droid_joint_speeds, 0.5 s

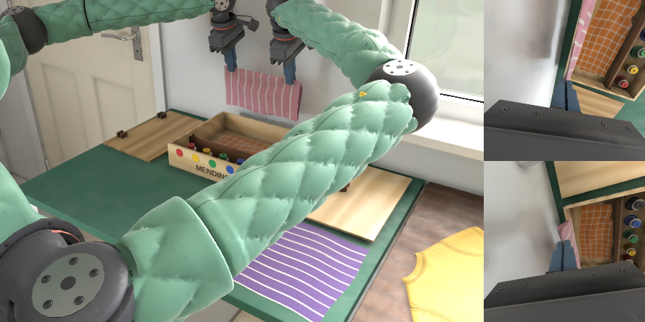R joints 106 23 -96 78 -88 85 -36, 947 -50 238, 26 0 -97, -97 0 -26, 2. L joints 105 32 -93 81 90 -86 -41, 949 143 238, 26 0 -97, -97 0 -26, 2. Torso joints 490. Base. Camera -142 -595 671, 73 47 -50, 54 -84 0

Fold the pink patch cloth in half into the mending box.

[-0.03, 0.00, -0.01, 0.01, -0.02, -0.03, 0.01, 0.99, -0.01, 0.00, -0.04, 0.01, 0.00, 0.04, 0.01, 0.96, 0.000, 0.000, 0.000, 0.000]
